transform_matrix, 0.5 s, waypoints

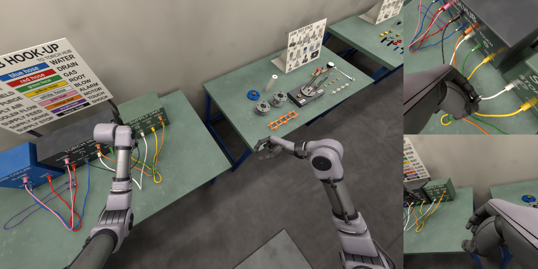R 421 -243 279, -29 63 -72, 95 27 -15, 23, tips 15 28 125, 22 66 125, 5 66 125, -11 40 66, -27 38 59. L 513 352 159, 35 -45 -82, 36 -74 56, 8, tips 15 -33 125, 21 -58 126, 5 -55 125, -12 -43 55, -28 -40 51. Base. Head 0 64. Camera 222 0 874, 44 0 -90, 0 -100 0
right matrix: -0.100 0.952 -0.290 0.421 0.726 0.269 0.633 -0.243 0.681 -0.147 -0.718 0.279; gripper: 0.023; thumb: 0.015 0.028 0.125; index: 0.022 0.066 0.125; middle: 0.005 0.066 0.125; ring: -0.011 0.040 0.066; little: -0.027 0.038 0.059
left matrix: 0.866 0.358 0.348 0.513 0.490 -0.745 -0.453 0.352 0.097 0.563 -0.820 0.159; gripper: 0.008; thumb: 0.015 -0.033 0.125; index: 0.021 -0.058 0.126; middle: 0.005 -0.055 0.125; ring: -0.012 -0.043 0.055; little: -0.028 -0.040 0.051
base: 0.000 0.000 0.000
head: 0.000 1.116

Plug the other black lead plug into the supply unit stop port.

right matrix: -0.095 0.953 -0.288 0.421 0.729 0.264 0.632 -0.242 0.678 -0.150 -0.720 0.279; index: 0.022 0.065 0.125; ring: -0.012 0.040 0.066
left matrix: 0.825 0.428 0.368 0.556 0.552 -0.750 -0.366 0.332 0.119 0.505 -0.855 0.131; gripper: 0.000; thumb: 0.017 -0.049 0.120; index: 0.021 -0.051 0.123; middle: 0.005 -0.047 0.121; ring: -0.011 -0.041 0.057; little: -0.027 -0.039 0.051
head: 0.001 1.116
